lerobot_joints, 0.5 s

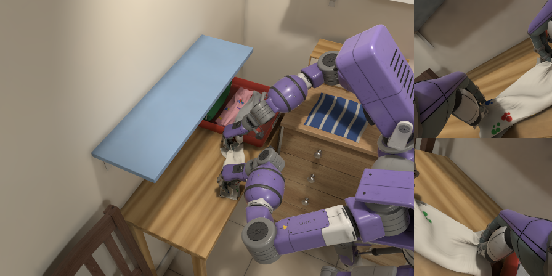R joints 120 31 -110 89 55 -44 60, 623 -72 25, 0 0 -100, 95 31 0, 0, tips 17 45 121, 20 60 126, 4 56 125, -12 52 122. L joints 98 35 -86 113 21 -92 95, 551 101 41, 16 5 -99, -94 -30 -17, 0, tips 17 -46 121, 20 -60 125, 4 -57 124, -12 -53 122. Torso joints 343. Base. Camera 190 826 1168, 35 -58 -73, -88 -48 -4
{"right_j1.pos": 120.1, "right_j2.pos": 31.2, "right_j3.pos": -110.3, "right_j4.pos": 88.6, "right_j5.pos": 54.5, "right_j6.pos": -43.8, "right_j7.pos": 59.8, "right_grip.pos": 0, "right_thumb_x.pos": 16.9, "right_thumb_y.pos": 45.4, "right_thumb_z.pos": 121.4, "right_index_x.pos": 20.0, "right_index_y.pos": 59.9, "right_index_z.pos": 125.8, "right_middle_x.pos": 4.4, "right_middle_y.pos": 56.4, "right_middle_z.pos": 124.9, "right_ring_x.pos": -12.5, "right_ring_y.pos": 52.1, "right_ring_z.pos": 121.6, "left_j1.pos": 97.9, "left_j2.pos": 35.3, "left_j3.pos": -86.3, "left_j4.pos": 113.0, "left_j5.pos": 21.2, "left_j6.pos": -92.4, "left_j7.pos": 94.9, "left_grip.pos": 0, "left_thumb_x.pos": 16.5, "left_thumb_y.pos": -46.0, "left_thumb_z.pos": 120.6, "left_index_x.pos": 19.6, "left_index_y.pos": -59.7, "left_index_z.pos": 125.2, "left_middle_x.pos": 3.8, "left_middle_y.pos": -57.3, "left_middle_z.pos": 124.4, "left_ring_x.pos": -12.4, "left_ring_y.pos": -53.4, "left_ring_z.pos": 122.0, "t1.pos": 343.2, "forward.pos": 0.0, "left.pos": 0.0, "turn_left.pos": 0.0}

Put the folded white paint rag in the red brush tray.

{"right_j1.pos": 119.9, "right_j2.pos": 31.2, "right_j3.pos": -110.2, "right_j4.pos": 88.0, "right_j5.pos": 54.5, "right_j6.pos": -43.5, "right_j7.pos": 59.6, "right_grip.pos": 0, "right_thumb_x.pos": 17.9, "right_thumb_y.pos": 64.2, "right_thumb_z.pos": 112.3, "right_index_x.pos": 19.7, "right_index_y.pos": 41.5, "right_index_z.pos": 118.6, "right_middle_x.pos": 4.7, "right_middle_y.pos": 50.0, "right_middle_z.pos": 121.4, "right_ring_x.pos": -12.5, "right_ring_y.pos": 52.0, "right_ring_z.pos": 121.6, "left_j1.pos": 97.4, "left_j2.pos": 35.0, "left_j3.pos": -84.8, "left_j4.pos": 107.9, "left_j5.pos": 25.6, "left_j6.pos": -88.1, "left_j7.pos": 91.7, "left_grip.pos": 0, "left_thumb_x.pos": 18.3, "left_thumb_y.pos": -61.6, "left_thumb_z.pos": 113.2, "left_index_x.pos": 20.3, "left_index_y.pos": -43.3, "left_index_z.pos": 119.0, "left_middle_x.pos": 4.3, "left_middle_y.pos": -51.0, "left_middle_z.pos": 121.4, "left_ring_x.pos": -12.4, "left_ring_y.pos": -53.3, "left_ring_z.pos": 122.1, "t1.pos": 343.2, "forward.pos": 0.0, "left.pos": 0.0, "turn_left.pos": 0.0}
